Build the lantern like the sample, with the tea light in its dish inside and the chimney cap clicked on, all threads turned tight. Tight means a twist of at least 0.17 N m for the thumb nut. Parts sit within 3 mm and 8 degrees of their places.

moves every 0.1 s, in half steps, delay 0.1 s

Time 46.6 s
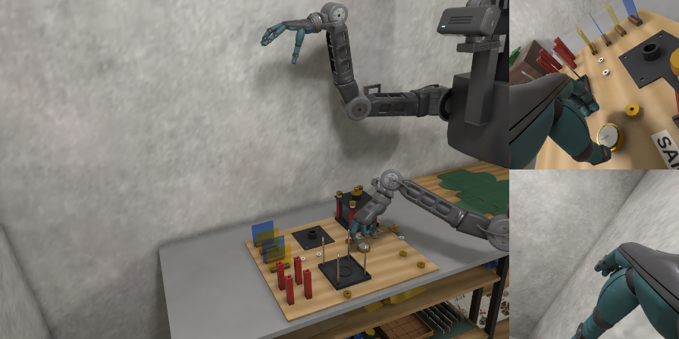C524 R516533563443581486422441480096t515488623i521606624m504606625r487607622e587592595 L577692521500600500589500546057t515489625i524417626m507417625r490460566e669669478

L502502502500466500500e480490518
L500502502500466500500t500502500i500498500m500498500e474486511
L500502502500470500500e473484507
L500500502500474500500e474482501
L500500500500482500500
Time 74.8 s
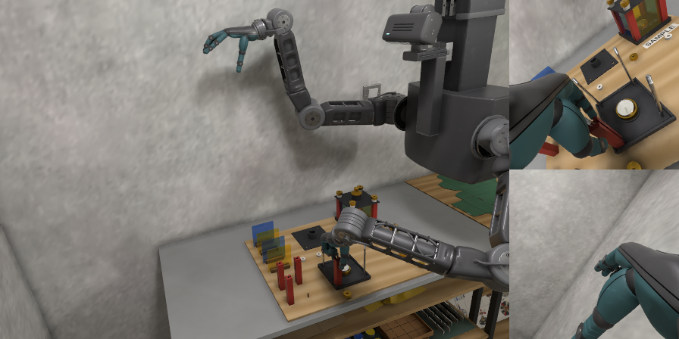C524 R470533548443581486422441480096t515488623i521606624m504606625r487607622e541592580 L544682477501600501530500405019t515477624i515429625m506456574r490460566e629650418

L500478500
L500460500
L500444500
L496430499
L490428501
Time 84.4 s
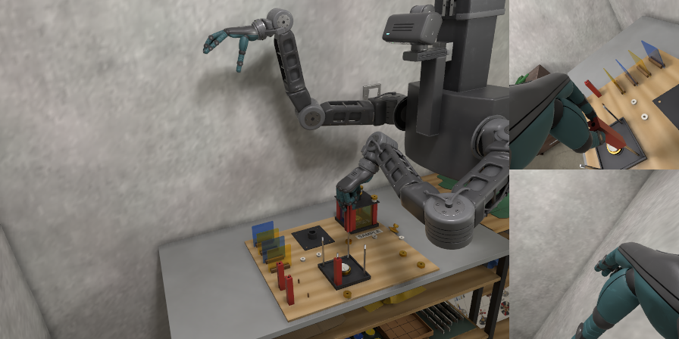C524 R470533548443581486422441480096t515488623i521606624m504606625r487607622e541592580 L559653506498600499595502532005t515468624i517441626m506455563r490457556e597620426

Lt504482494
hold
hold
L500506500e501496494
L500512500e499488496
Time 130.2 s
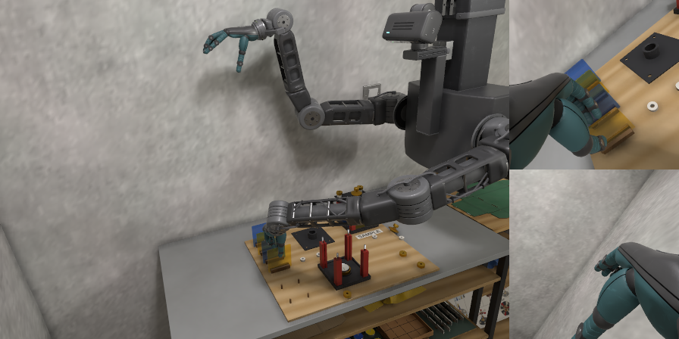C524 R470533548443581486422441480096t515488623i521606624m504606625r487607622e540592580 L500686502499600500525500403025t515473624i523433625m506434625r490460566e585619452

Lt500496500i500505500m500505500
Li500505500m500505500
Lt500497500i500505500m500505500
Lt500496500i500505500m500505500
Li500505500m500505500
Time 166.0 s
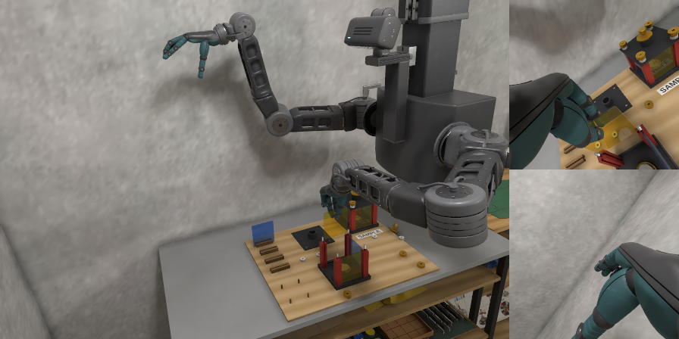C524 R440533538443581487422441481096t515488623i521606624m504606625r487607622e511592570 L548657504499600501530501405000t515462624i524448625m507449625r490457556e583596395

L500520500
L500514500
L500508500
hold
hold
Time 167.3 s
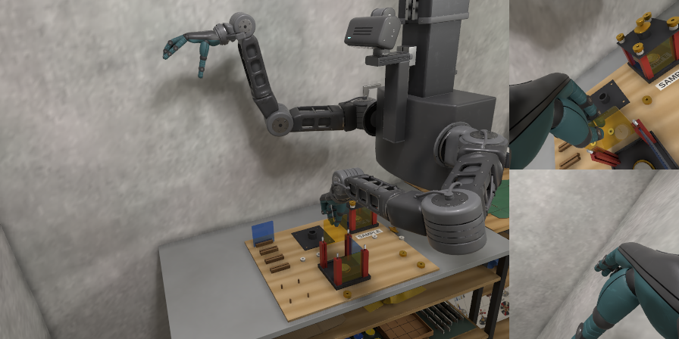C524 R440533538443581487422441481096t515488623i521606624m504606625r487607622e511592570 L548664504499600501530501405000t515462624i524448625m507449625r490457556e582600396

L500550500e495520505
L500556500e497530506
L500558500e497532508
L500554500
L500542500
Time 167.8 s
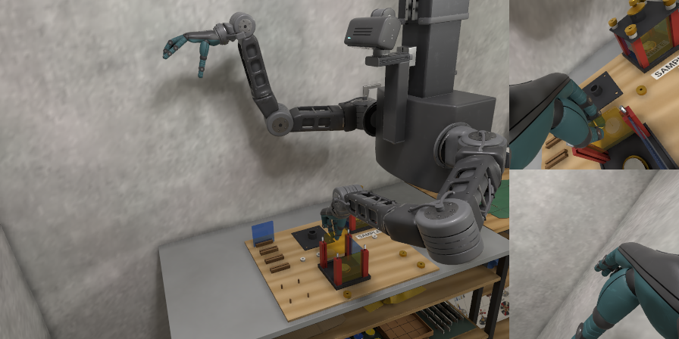C524 R440532538443581487422441481096t515488623i521606624m504606625r487607622e511592570 L548678504499600501530501405000t515462624i524448625m507449625r490457556e582607397

L500528500
L500514500t502489496i499505498m499504498
Lt501496499i500502500m500501500
Lt500501500i500499500m500499500
Lt500503500i500497500m500497500
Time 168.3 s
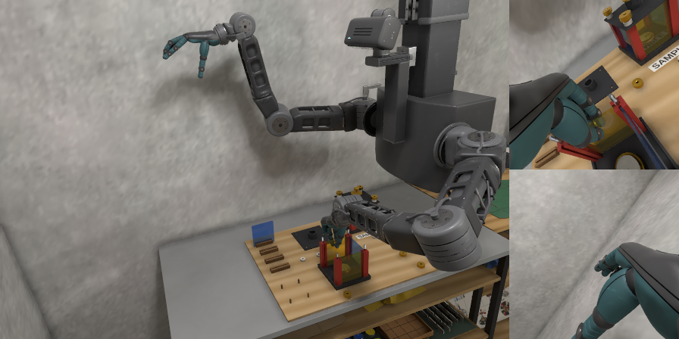C524 R440533538443581487422441481096t515488623i521606624m504606625r487607622e511592570 L548684504499600501530501405000t515462624i524448626m507448625r490457556e581611398

Lt500505500i501492501m500495500
Lt500511500i500486500m500486500r500502504
Lt500508500i499490499m500489500r500501505
Lt500504500i499494499r500501505
Lr500501506
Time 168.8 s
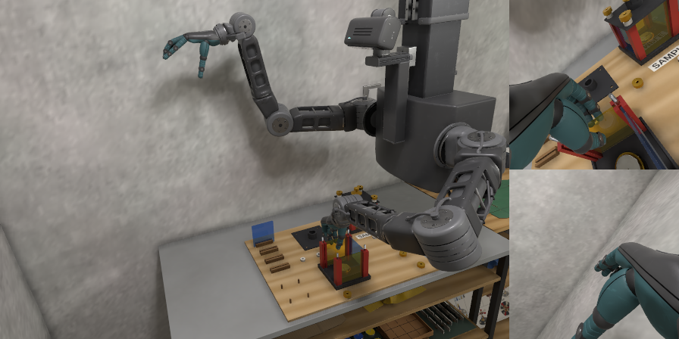C524 R440533538443581487422441481096t515488623i521606624m504606625r487607622e511592570 L548684504499600501530501405020t515472624i524436626m507437625r490459559e581611398

Lr500501505
Lr500501504
hold
hold
L500488500
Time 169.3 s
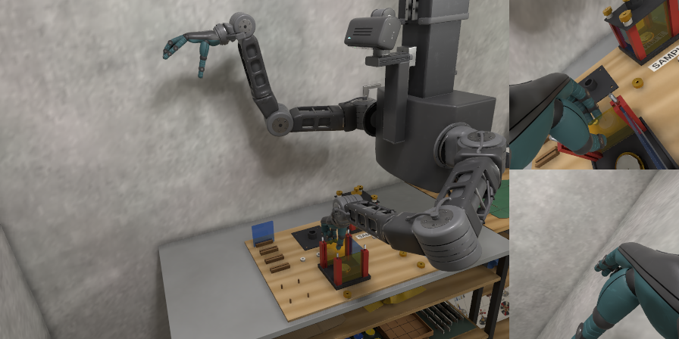C524 R440533538443581487422441481096t515488623i521606624m504606625r487607622e511592570 L548684504499600501530501405022t515472624i524434625m507435625r490460565e581611398

L500472500
L498450500
L496436503
L482432512
L467440522
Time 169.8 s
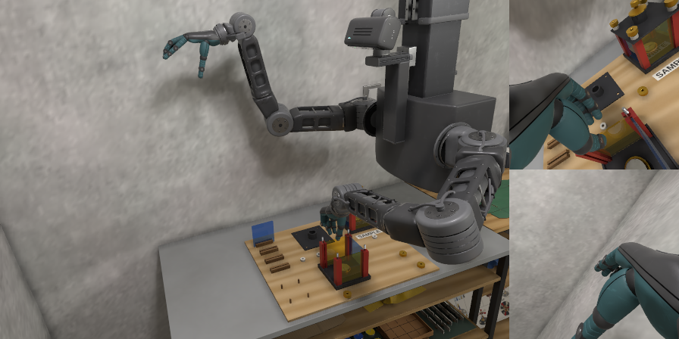C524 R440533538443581487422441481096t515488623i521606624m504606625r487607622e511592570 L547673504499600501530501405022t515472624i524435625m507435625r490460566e582606397

L447462534498502500500e457474535
L430486545t500501500m500499500e445488551
L416504554500502500500e441506563
L410514557i500499500e442516571
L406516558500502500500e446516574
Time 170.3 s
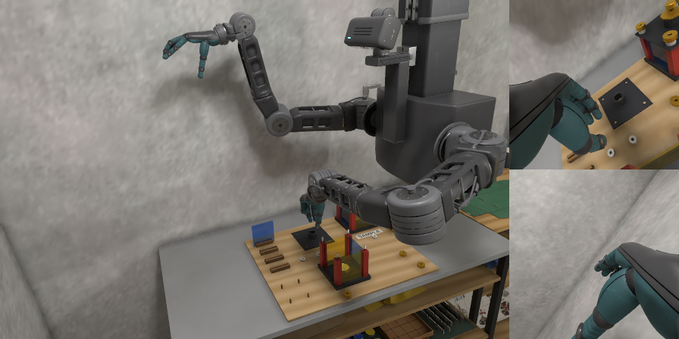C524 R440533538443581487422441481096t515488623i521606624m504606625r487607622e511592570 L530668515499600500529500404023t515473624i524434625m507434625r490460566e570602407

L406516558e449518580
L408516559500502500500
L408516559t500501500m500499500
L408516559500502502500
L408516559500502502500
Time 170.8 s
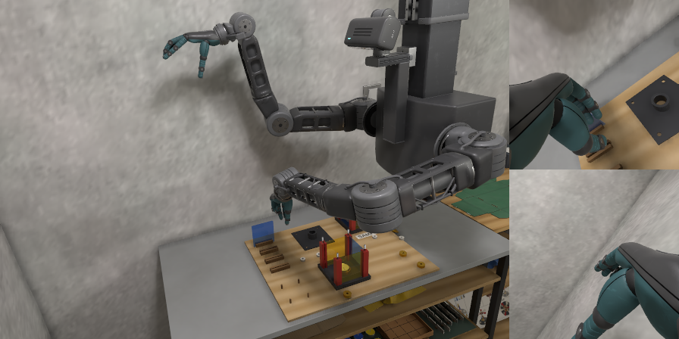C524 R440533538443581487422441481096t515488623i521606624m504606625r487607622e511592570 L506672530500600500527500404025t515473624i524434625m507433625r490460566e557607429

L417514552
L430510543i500499500e489530585
L450508530500500502500e495524566
L467508520
L483504508
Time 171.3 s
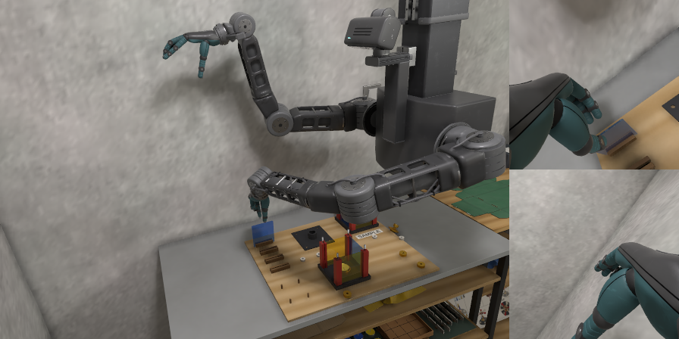C524 R440533538443581487422441481096t515488623i521606624m504606625r487607622e511592570 L488675541500600500526500403026t515474624i524433625m507433625r490460566e552615452

hold
L500500498500500500500
L500500500
hold
hold
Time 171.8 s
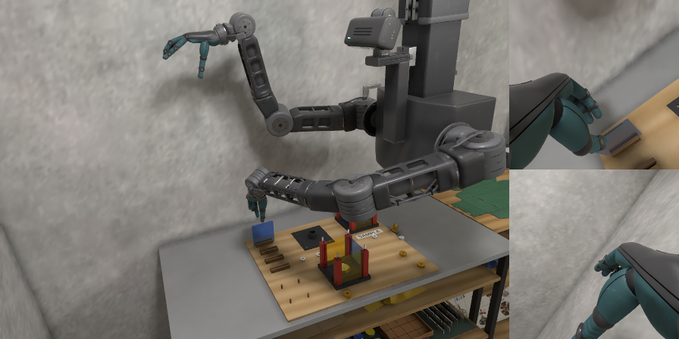C524 R440533538443581487422441481096t515488623i521606624m504606625r487607622e511592570 L486675542500600500525500403026t515474624i524433625m507433625r490460566e552616455

L502508500
L502518500
L502532500
L502542500
L502540502
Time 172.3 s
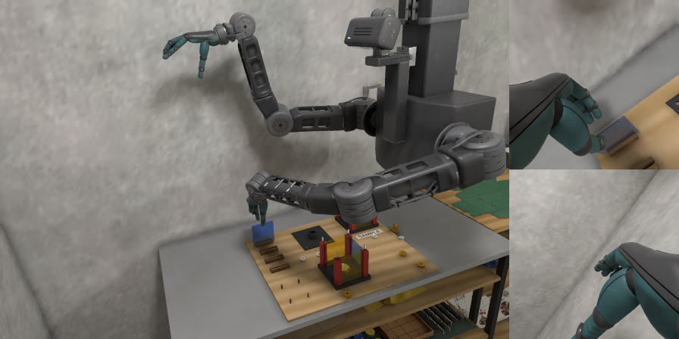C524 R440533538443581487422441481096t515488623i521606624m504606625r487607622e511592570 L487680542500600500526500403026t515474624i524433625m507433625r490460566e553618456

L500534502
L500522500
L500514498
hold
hold
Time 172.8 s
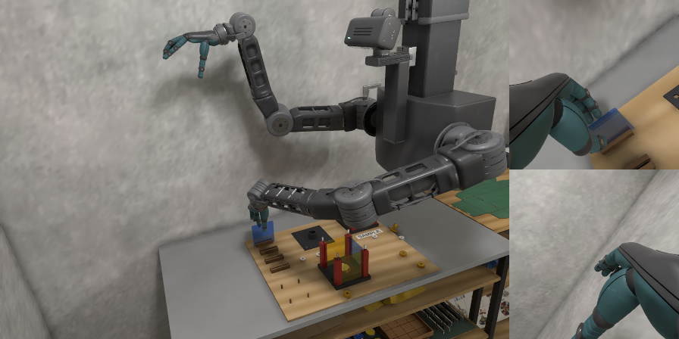C524 R440533538443581487422441481096t515488623i521606624m504606625r487607622e511592570 L487686542500600500526500403026t515474624i524433625m507433625r490460566e554622457

Lt500495500i500505500m500505500
hold
Lt500495500i500505500m500505500
Lt500496500i500505500m500505500
Lt500496500i500505500m500505500
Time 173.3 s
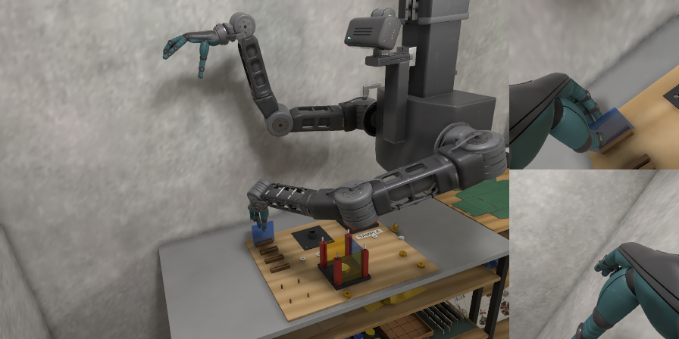C524 R440533538443581487422441481096t515488623i521606624m504606625r487607622e511592570 L487686542500600500526500403016t515469624i524438625m507438625r490460566e554622457

Lt500496500i500505500m500505500
Lt500495500i500505500m500505500
Lt500495500i500505500m500505500
Lt500495500i500506500m500505500
Lt500495500i500505500m499505500
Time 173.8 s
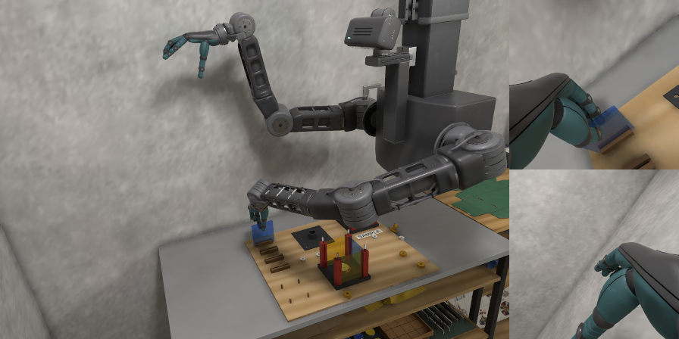C524 R440533538443581487422441481096t515488623i521606624m504606625r487607622e511592570 L487686542500600500526500403002t515462625i524445626m507446625r490460566e554622457

Lt500496499i499502499m499501499
Lt501491496i498504497m499503497r500500498
Lt501485494i498506497m500505497r500500497
Lm500506497
Li499507497r500500497
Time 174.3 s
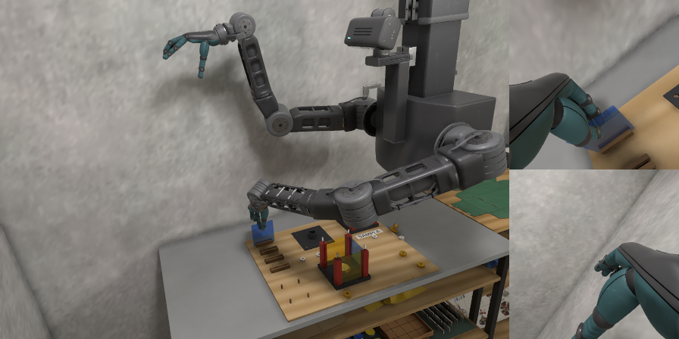C524 R440533538443581487422441481096t515488623i521606624m504606625r487607622e511592570 L487686542500600500526500403000t515460624i523446625m506447625r490460563e554622457

Lr500500497
hold
Lr500500497
hold
L500498500
L500488500r500499498
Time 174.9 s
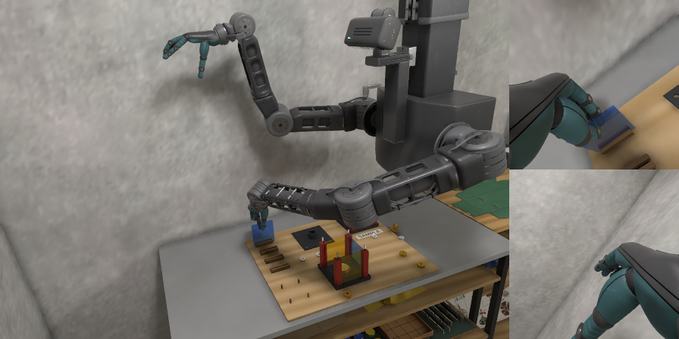C524 R440533538443581487422441481096t515488623i521606624m504606625r487607622e511592570 L487686542500600500526500403000t515460624i524447625m507447625r490460559e554622457

L500476500
L502460496500502500500
L507448493500506500500r500499499e493470479
L514442486500514500500
L521444477500520500500
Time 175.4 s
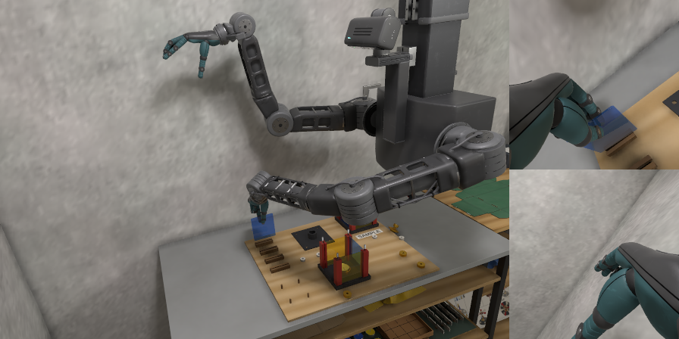C524 R440533538443581487422441481096t515488623i521606624m504606625r487607622e511592570 L488677541500600500523500403000t515460624i524447625m507447625r490458557e553618454

L532454468500526500500r500499499
L540466459500532500500
L542472455500536498500
L542474455500538498500
L542474457498538498500e506490467
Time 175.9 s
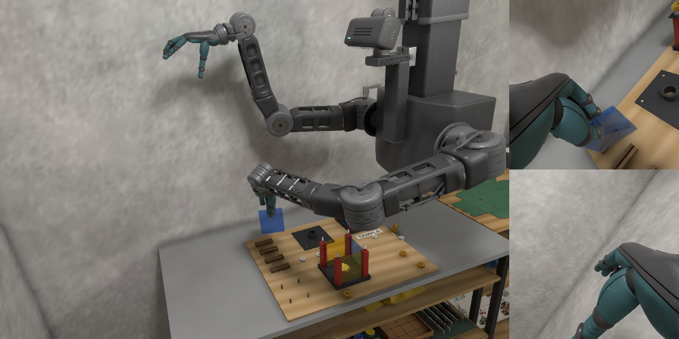C524 R440533538443581487422441481096t515488623i521606624m504606625r487607622e511592570 L497667531500600500496500400000t515460624i524447625m507447625r490457555e554615444

L542476457498536500500e506488467
L542474455500536500500e506490467
L544476455500538498500
L544476455498538498500
L542474457498536498500
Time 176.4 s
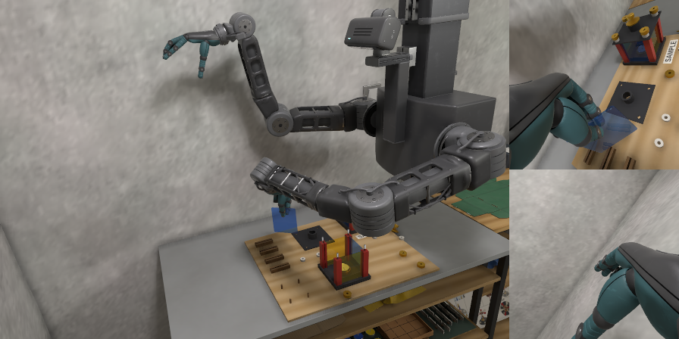C524 R440533538443581487422441481096t515488623i521606624m504606625r487607622e511592570 L509660520499600500462500407000t515460624i524447625m507447625r490457555e556613434

L542474457500536498500
L542474455500536498500
L544476455498538500500e510486473
L542474455498536500500e507484477
L542474455500536498500e509486475
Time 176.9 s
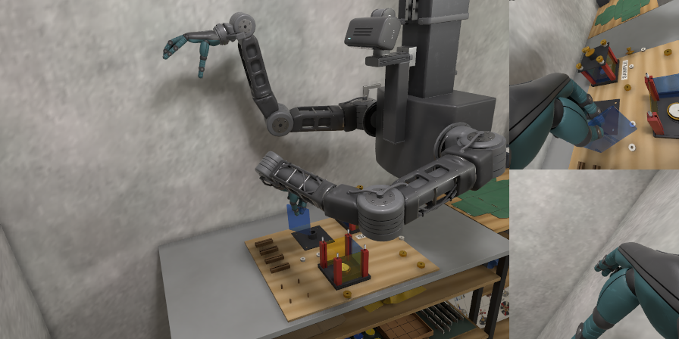C524 R440533538443581487422441481096t515488623i521606624m504606625r487607622e511592570 L520653508499600500434499425000t515460624i524447625m507447625r490457555e559611427

L542474457500536498500
L542476455498538500500
L544474457498538500500
L542476457500536498500
L542478457500534498500
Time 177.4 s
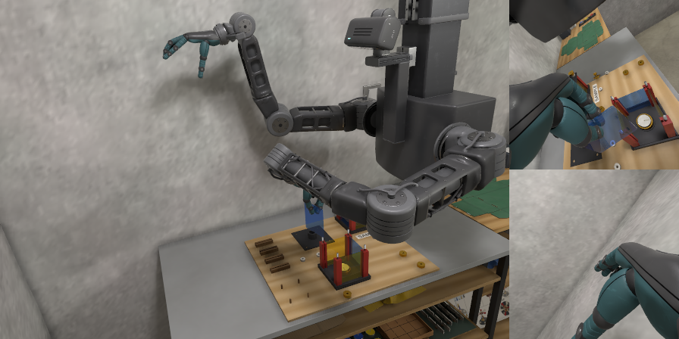C524 R440533538443581487422441481096t515488623i521606624m504606625r487607622e511592570 L532646497499600500413499451000t515460624i524447625m507447625r490457555e562608420

L537492462500532498500e513492477
L530508470498526500500e511480479
L521522479498518500500e508482485
L514530486500512500500e505492491
L507532493500506498500e505508495
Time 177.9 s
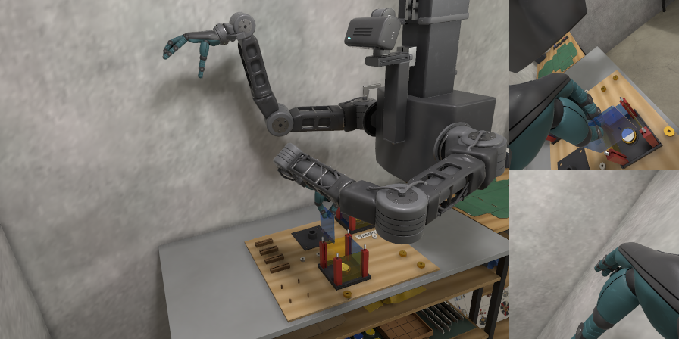C524 R440533538443581487422441481096t515488623i521606624m504606625r487607622e511592570 L540647489500600500404499473000t515460624i524447625m507447625r490457555e565605414

L502526498
L500514500
hold
hold
hold
L500500500
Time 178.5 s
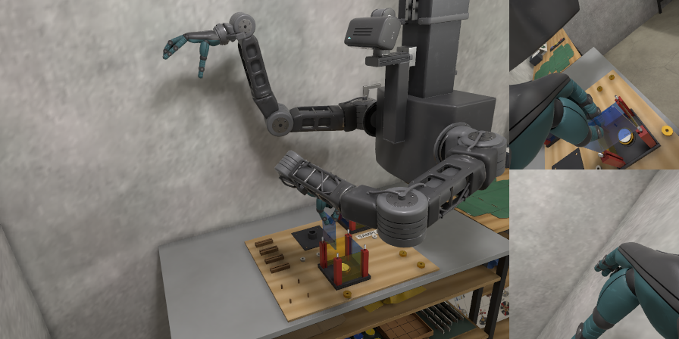C524 R440533538443581487422441481096t515488623i521606624m504606625r487607622e511592570 L540652488500600500403500474000t515460624i524447625m507447625r490457555e566607414

L500502500502498502500
L502506500506496503500
L504510499506496501500
L504516501504498501500
L502522500504498501500
L500526500
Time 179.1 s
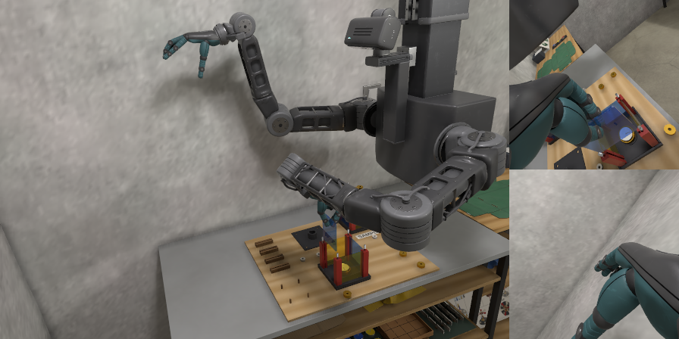C524 R440533538443581487422441481096t515488623i521606624m504606625r487607622e511592570 L541654488499600503404500472000t515460624i524447625m507447625r490457555e567608412

L500526500
L500524500
L500520500
L500514500
L500508500
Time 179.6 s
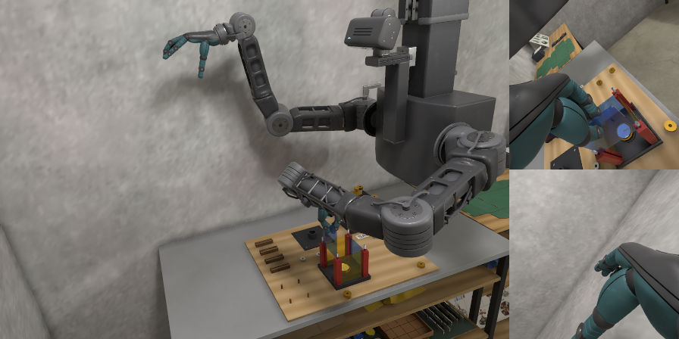C524 R440533538443581487422441481096t515488623i521606624m504606625r487607622e511592570 L541660488499600504404500471000t515460624i524447625m507447625r490457555e568612412

L500504500
hold
hold
hold
L500506500
L500514500
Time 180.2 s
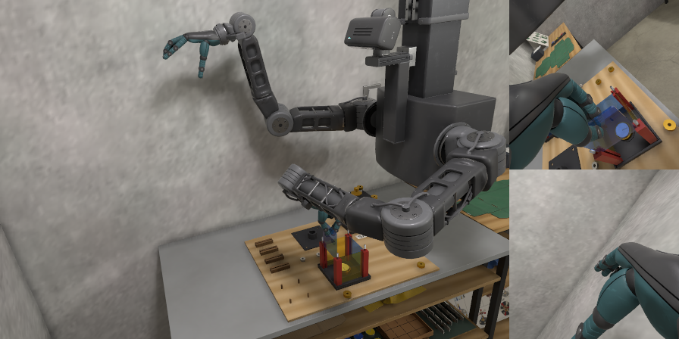C524 R440533538443581487422441481096t515488623i521606624m504606625r487607622e511592570 L541662488499600504404500471000t515460624i524447625m507447625r490457555e568612412

L500526500e500506502
L500534500e502508500
L500544500e501516504
L500552500e503522504
L500558502e503526506
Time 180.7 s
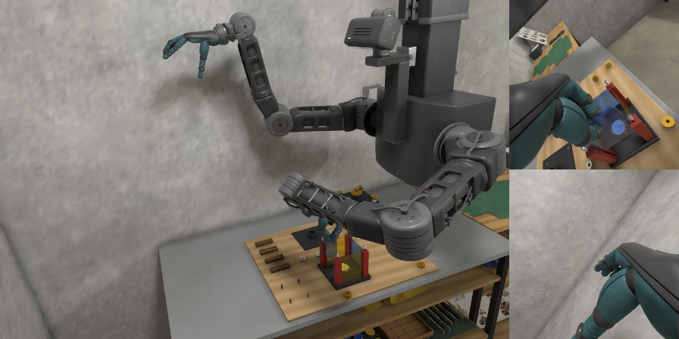C524 R440532538443581487422441481096t515488623i521606624m504606625r487607622e511592570 L541669488499600504404500471000t515460624i524447625m507447625r490457555e568615412

L500558500e503524506
L500552500e503522506
L500542500e501518506
L500528500e501512504
L500514500t501490497i499505499m499504498e500504502
